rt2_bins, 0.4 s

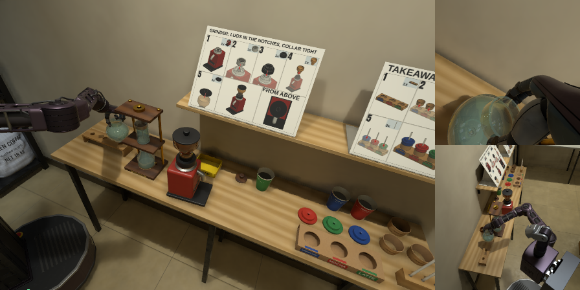R 564 -44 192, 0 0 -100, 97 26 0, 51, tips 13 8 104, 20 71 105, 6 71 105, -8 34 51, -17 33 46. Base. Camera 321 -1040 867, 53 56 -64, 77 -62 10

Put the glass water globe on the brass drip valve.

0 132 112 193 128 128 167 139 128 128 128 128 128 128 128 128 128 128 128 126 128 128 127 128 128 128
